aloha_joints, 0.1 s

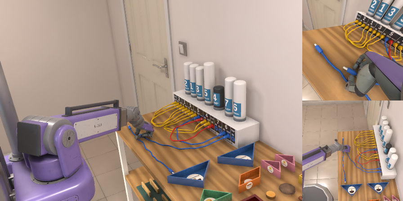R joints -37 72 41 0 -38 30, 518 389 -2, -16 25 -96, 97 23 -11, 6, tips 18 30 104, 18 66 105, 7 36 87, -9 32 78, -18 32 70. Torso joints 707. Base. Camera 21 -888 767, 38 84 -38, 89 -45 -11
[-0.647, 1.261, 0.041, -0.005, -0.662, 0.522, 0.07, 0.018, 0.030, 0.104, 0.018, 0.066, 0.105, 0.007, 0.036, 0.087, -0.009, 0.032, 0.078, -0.018, 0.032, 0.070, 0.707, 0.000, 0.000, 0.000]

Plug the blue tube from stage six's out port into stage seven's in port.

[-0.647, 1.255, 0.042, -0.006, -0.657, 0.522, 0.07, 0.018, 0.030, 0.104, 0.018, 0.066, 0.105, 0.007, 0.036, 0.087, -0.009, 0.031, 0.077, -0.018, 0.033, 0.071, 0.707, 0.000, 0.000, 0.000]
